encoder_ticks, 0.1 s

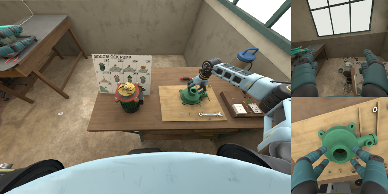R joints 67 57 -84 74 -98 74 -56, 517 -392 105, -1 0 -100, -29 -96 0, 58, tips 19 -37 131, 19 37 131, -19 37 131, -19 -37 131. L joints -7 47 47 137 -128 60 -83, 477 425 528, 100 4 -7, 3 -99 -14, 112, tips 19 66 131, 19 -66 131, -19 -66 131, -19 66 131. Torso joints 768. Base. Camera 123 -5 674, 53 -4 -84, -8 -100 0
2815,2702,1091,2891,934,2891,1407,58,19,-37,131,19,37,131,-19,37,131,-19,-37,131,1964,2588,2585,3607,596,2727,1104,112,19,66,131,19,-66,131,-19,-66,131,-19,66,131,768,0,0,2048

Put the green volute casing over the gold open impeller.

2796,2690,1086,2872,929,2864,1403,58,19,-37,131,19,37,131,-19,37,131,-19,-37,131,1964,2588,2585,3607,596,2727,1103,112,19,66,131,19,-66,131,-19,-66,131,-19,66,131,768,0,0,2048
